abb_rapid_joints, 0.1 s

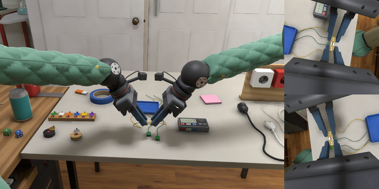R joints 120 59 -121 136 -97 44 23, 604 -149 72, 32 46 -83, 82 -57 0, 15. L joints 111 25 -113 109 -45 52 -62, 628 -115 72, -32 -45 -83, -82 57 0, 15. Torso joints 463. Camera 68 264 516, 74 -49 -46, -55 -84 2
T_ROB_R: MoveAbsJ [119.7,59.5,-121.2,136.0,-96.8,43.8,23.2], vmax, fine, tool0;
T_ROB_R: g_MoveTo 15.3;
T_ROB_L: MoveAbsJ [110.8,25.0,-112.5,108.6,-45.1,51.7,-62.4], vmax, fine, tool0;
T_ROB_L: g_MoveTo 14.7;
Set_torso [462.5];

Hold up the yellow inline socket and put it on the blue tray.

T_ROB_R: MoveAbsJ [119.7,59.5,-121.2,136.0,-96.9,43.6,23.2], vmax, fine, tool0;
T_ROB_R: g_MoveTo 0.4;
T_ROB_L: MoveAbsJ [110.8,24.8,-112.4,108.7,-45.1,51.4,-62.2], vmax, fine, tool0;
T_ROB_L: g_MoveTo 0.2;
